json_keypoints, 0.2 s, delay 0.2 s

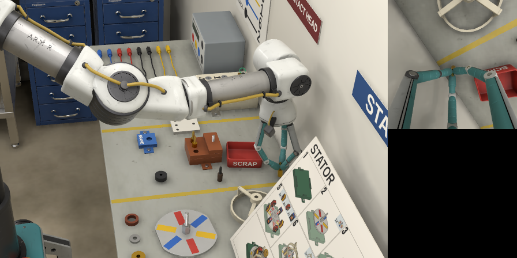R 716 -287 38, 16 -1 -99, -42 90 -8, 2, tips 0 -6 199, 7 3 199, -7 4 199. Base. Camera 165 -1340 1018, 24 76 -60, 96 -27 4
{"arm": {"points": [696.5, -286.0, 156.3, 720.3, -296.9, 38.7, 711.0, -277.1, 37.0], "thumb": [0.0, -6.4, 199.0], "index": [7.0, 3.4, 199.5], "middle": [-7.0, 3.6, 199.4]}, "base": [0.0, 0.0, 0.000]}

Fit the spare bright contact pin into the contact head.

{"arm": {"points": [696.3, -285.4, 171.1, 719.8, -295.5, 53.4, 711.2, -277.1, 51.8], "thumb": [0.0, -1.9, 197.3], "index": [0.0, 0.5, 197.5], "middle": [0.3, 0.3, 197.1]}}
